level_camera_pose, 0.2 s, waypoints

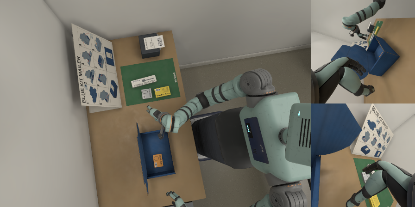R 13 1095 109, 0 100 -1, -73 1 68, 81, tips 13 -9 104, 18 85 106, 3 88 106. L 98 1066 -305, -49 87 7, 39 29 -87, 40, tips 13 -13 105, 18 -65 105, 3 -66 105. Base. Camera 1209, 2 99 16, 100 -2 0
R503774277500600499427501568081t500500500i500500500m500500500 L524766174451587507539529413040t500500500i500500500m500500500 B500500500

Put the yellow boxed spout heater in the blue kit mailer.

R506776287500600500439500579081t500499500i500502500 Lm500501500
